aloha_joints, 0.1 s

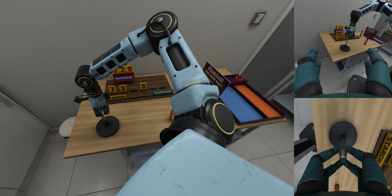R joints -58 141 46 104 -70 64 -91, 472 -196 971, 0 0 -100, 78 -63 0, 9, tips 18 -12 130, 19 13 131, -19 5 127, -19 -4 128. L joints 9 54 10 100 -53 83 -143, 454 262 1114, 19 -95 -26, -95 -24 18, 112, tips 19 66 131, 19 -66 131, -19 -66 131, -19 66 131. Torso joints 727. Base. Head -54 47. Camera 100 -64 1427, 40 -55 -73, -81 -59 0
[0.163, 0.949, 0.171, 1.750, -0.933, 1.450, -2.493, 1.00, 0.019, 0.066, 0.131, 0.019, -0.066, 0.131, -0.019, -0.066, 0.131, -0.019, 0.066, 0.131, -1.014, 2.463, 0.798, 1.811, -1.213, 1.110, -1.584, 0.08, 0.018, -0.012, 0.130, 0.019, 0.013, 0.131, -0.019, 0.005, 0.127, -0.019, -0.004, 0.128, 0.727, 0.000, 0.000, 0.000, -0.942, 0.822]

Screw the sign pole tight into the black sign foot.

[0.163, 0.948, 0.171, 1.749, -0.933, 1.450, -2.494, 1.00, 0.019, 0.066, 0.131, 0.019, -0.066, 0.131, -0.019, -0.066, 0.131, -0.019, 0.066, 0.131, -0.962, 2.520, 0.737, 1.834, -1.159, 1.056, -0.881, 0.00, 0.019, 0.015, 0.114, 0.019, -0.028, 0.099, -0.019, -0.027, 0.102, -0.019, 0.027, 0.102, 0.728, 0.000, 0.000, 0.000, -0.940, 0.822]
